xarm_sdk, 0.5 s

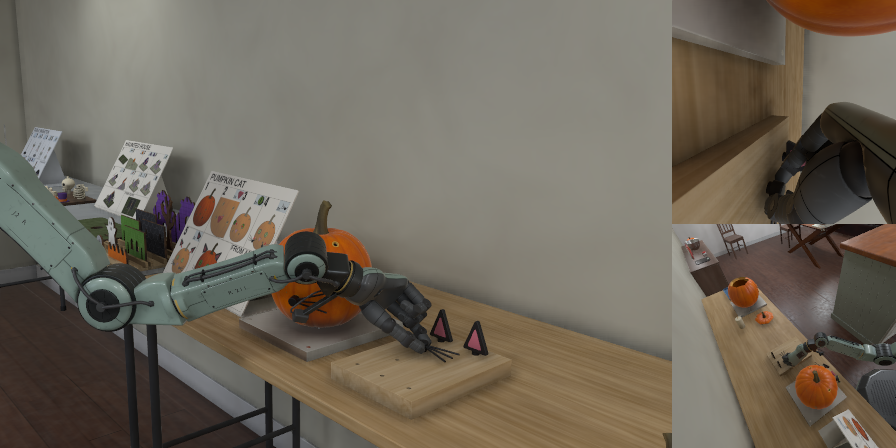R 882 -49 799, 67 -36 -65, 50 87 3, 5, tips 20 38 149, 21 72 151, 8 52 89, -13 49 80. Base. Camera 661 -1173 1244, 6 98 -20, 100 -6 1
arm.set_servo_cartesian([881.8, -48.7, 799.1, 177.8, 49.3, 148.6])
arm.set_gripper_position(36)
arm.move_thumb(19.7, 38.3, 148.9)
arm.move_index(21.0, 72.4, 150.5)
arm.move_middle(7.5, 52.3, 89.4)
arm.move_ring(-13.4, 48.6, 79.7)
base.move(0.0, 0.0, 0.0)

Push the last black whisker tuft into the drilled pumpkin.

arm.set_servo_cartesian([882.2, -49.1, 805.7, 177.8, 49.3, 148.6])
arm.set_gripper_position(0)
arm.move_thumb(20.7, 51.0, 144.9)
arm.move_index(23.2, 58.9, 145.8)
arm.move_middle(8.3, 52.1, 81.4)
arm.move_ring(-13.4, 48.7, 73.4)
base.move(-0.2, 0.0, 0.0)
